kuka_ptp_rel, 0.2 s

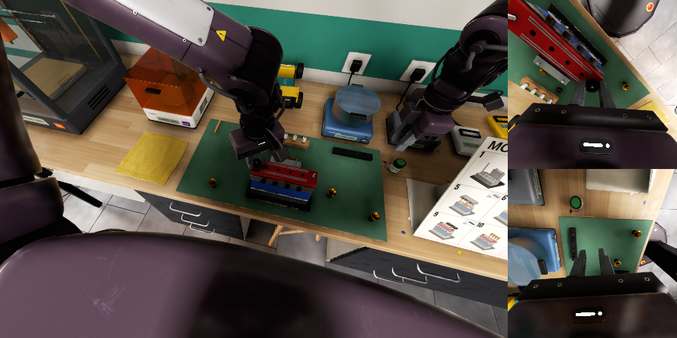R joints 123 40 -128 91 -74 24 39, 531 -265 945, 0 0 -100, -99 -13 0, 24. L joints 134 18 -131 120 -50 24 -137, 401 80 915, 0 0 -100, -62 78 0, 24. Torso joints 665. Base. Camera 122 16 1360, 50 13 -86, 24 -97 0

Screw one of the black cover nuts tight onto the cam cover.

R: PTP_REL {A1 0.03, A2 0.04, A3 0.01, A4 0.07, A5 -0.01, A6 -0.02, A7 0.03}
L: PTP_REL {A1 1.54, A2 -1.22, A3 -1.87, A4 0.02, A5 2.63, A6 1.17, A7 -19.20}
L: GRIP(14.8)
